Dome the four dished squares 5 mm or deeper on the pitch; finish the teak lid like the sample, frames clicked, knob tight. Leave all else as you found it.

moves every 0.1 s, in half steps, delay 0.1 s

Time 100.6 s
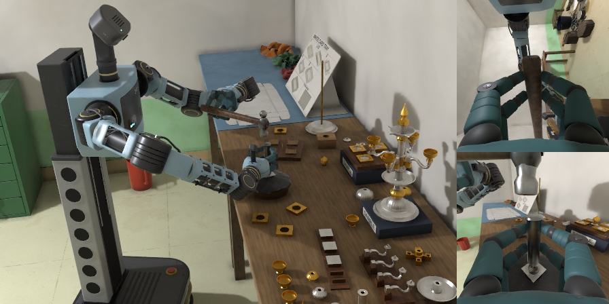C526 R521703652539500592592498461015t518486631i519517630m481516631r481486630e440661579 L480670685443502418510599495019t519517630i519482630m481486630r481520631e454701772

L466238524437500416500e573416458
L482402510475500466500e526470486
L514622486523500536500e466542515
L545806466564500592500m500544465e428590524
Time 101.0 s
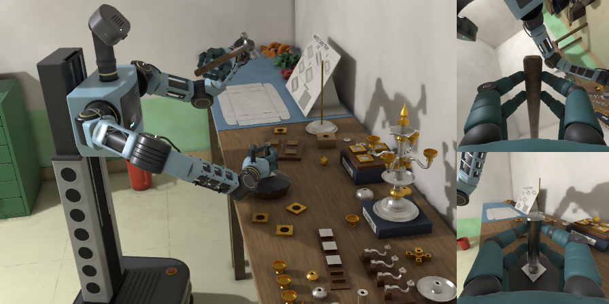C526 R521703652539500592592497461015t518486631i519517630m481516631r481486630e440661579 L476640688444501417541587473019t518517630i519483630m481484630r481518630e464690767

L547840464572500601500e434582509
L512640488531500539500e471532504
L474384514475500462500e520474501
L451200533436498408500m500546464r500454461e562424487
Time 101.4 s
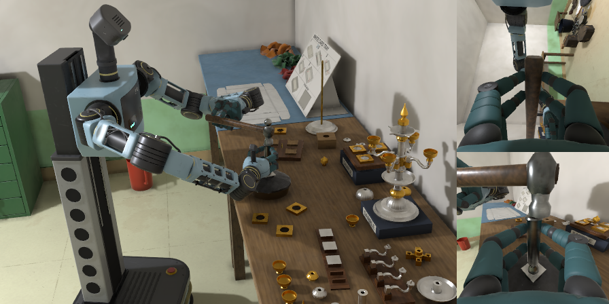C526 R522703652539500592592498461015t518486631i519517630m481516631r481486630e440661579 L483680683443500418500600500019t518517630i519483630m481484630r481518630e454703770

L446168539428500399500m500541467r500450459e581402467
L473366518468500457500e533464484
L509606491520500529500e470538512
L543798468562500588500m500544465e428588522
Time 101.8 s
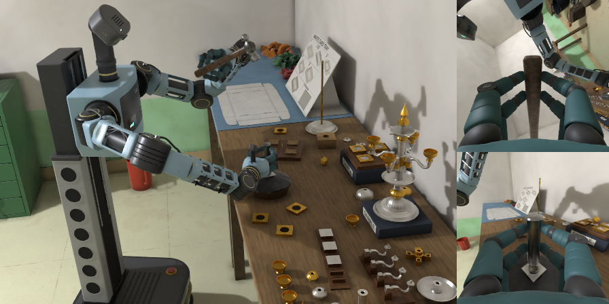C526 R521703652539500592592497461015t518486631i519517630m481516631r481486630e440661579 L477641687444501417540588474019t518517630i519482630m481484630r481518630e464691767

Rt501528484r500542466 L547838464573500599500e434580507
L512638486531502541500e473530504
R496504499 L474384514477500464500e520474501
R496502499 L451198533436498408500m500547464r500455461e562426487
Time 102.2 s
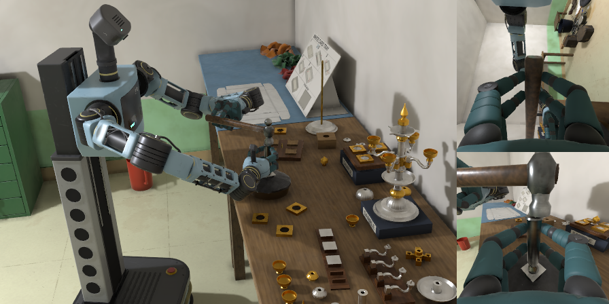C526 R522703652539500592592498461015t519486631i519517630m481516631r481486630e440661579 L483680683443501418500600501019t518517630i519482630m481484630r481518630e454703770

L446168541426500397500m500541468r500450459e579404467
L473366518468500455500e533464484
L510604489520500531500e470536512
L543798466562500590500i500547461m500545465e430586522
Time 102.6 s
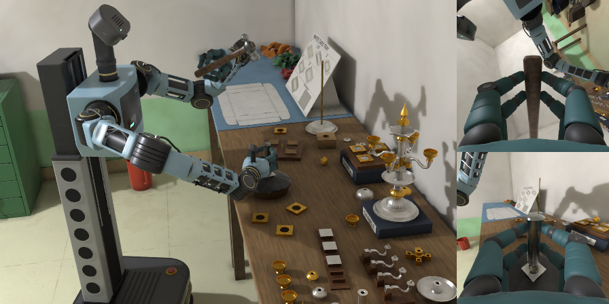C526 R521703652539500592592497461015t519486631i519517630m481516631r481486630e440661579 L476641687444502417541588474019t518517630i519482630m481483630r481517630e463691767

L547836464571500601500e434580507
L512638488529502538500e473530504
R496502499 L476382515477500462500e520474501
L453198536437498406500i500546462m500547463r500455461e564424487
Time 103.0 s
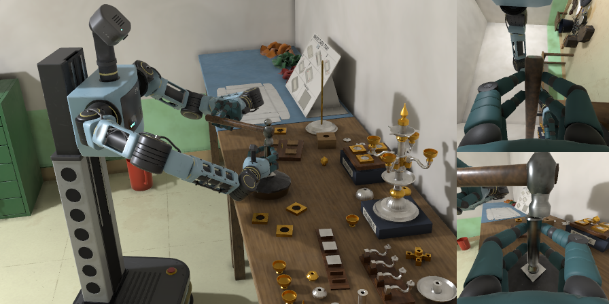C526 R522703652539500592592498461015t519486631i519517630m481516631r481486630e440661579 L483680683443500418500600500019t518517630i519483630m481484630r481518630e453703770

L446168541426500397500i500547461m500541467r500450459e582402465
L471366518468500457500e531466484
L510606489520500531500e470538512
L543798466562500590500m500545465e430586522
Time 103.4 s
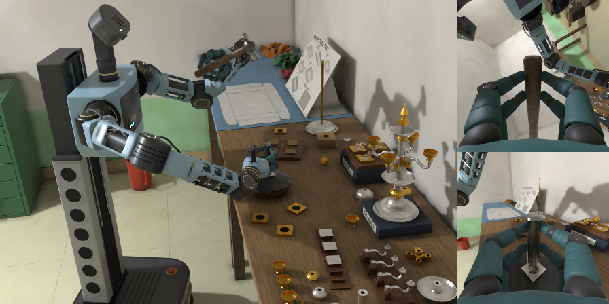C526 R521703652539500592592497461015t519486631i519517630m481516631r481486630e440661579 L476641687444502417540588474019t518517630i519483630m481484630r481518630e463691767

L547836464571500599500e436580507
L512636488529502538500e473530504
R496504499 L478414513484500473500e514482504
R496502499 L476382515479500465500i500546462m500547463r500455461e517476506
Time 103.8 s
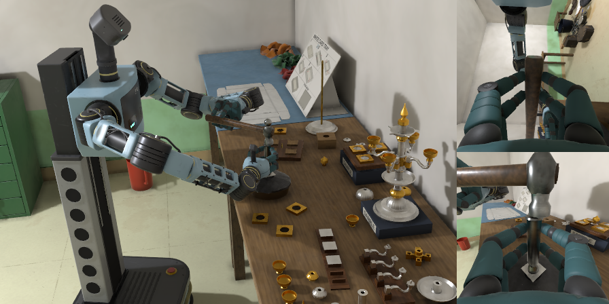C526 R522703652539500592592498461015t519486631i519517630m481516631r481486630e440661579 L483680683443501418500600501019t518517630i519483630m481484630r481518630e454703770

L491478505497500492500t500470484m500542467r500451459e504494503
L505554495510500514500e490512499
L507548495e492510497
Le498504498
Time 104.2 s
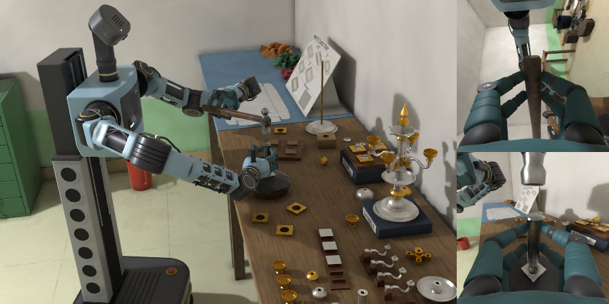C526 R522703652539500592592498461015t519486631i519517630m481516631r481486630e440661579 L481674684443502418506600498019t519517630i519482630m481485630r481519630e455701771

hold
hold
hold
L487428504481500475500
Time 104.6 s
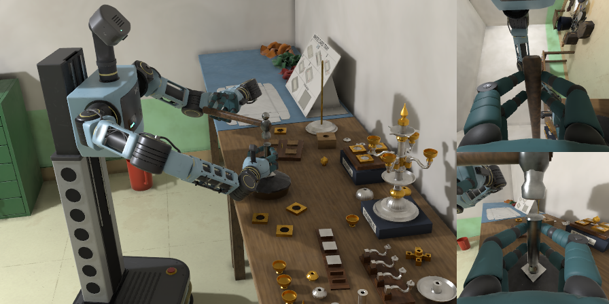C526 R521703652539500592592498461015t519486631i519517630m481516631r481486630e440661579 L481675684443502418504600499019t518517630i519482630m481485630r481519630e454701771

L476352511464500453500e530468488
L463258521443500421500e559436472
L458242526437500414500e570416461
L482404512475500466500e524474485
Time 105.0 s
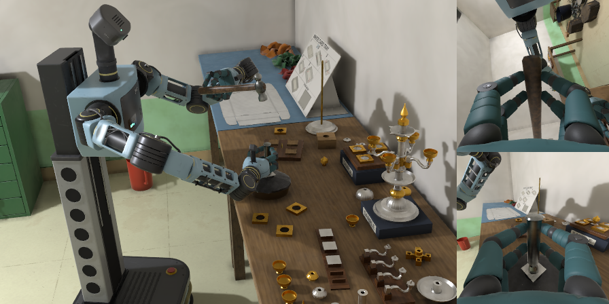C526 R521703652539500592592498461015t519486631i519517630m481516631r481486630e440661579 L478649686444502417532593480019t519517630i519482630m481485630r481519630e459697770

L514624488523500536500e466544513
R498504502 L545806466564500592500m500544465e428590522
L550840463571500601500e434582507
L514638486529502540500e473530504
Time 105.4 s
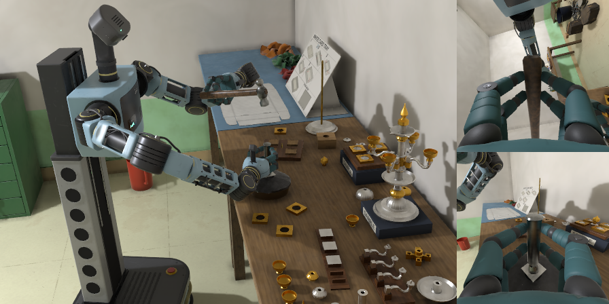C526 R521703652539500592592497461015t519486631i519517630m481516631r481486630e440661579 L481668683443501418513599492019t518517630i519482630m481484630r481519630e458698769

L474384514477500464500e520474501
R496502499 L451198535439498406500t501468483m500546464r500454461e562424487
L444168540428498397500t500470484m500541468r500450460e579402467
L473368518468500455500e533464484
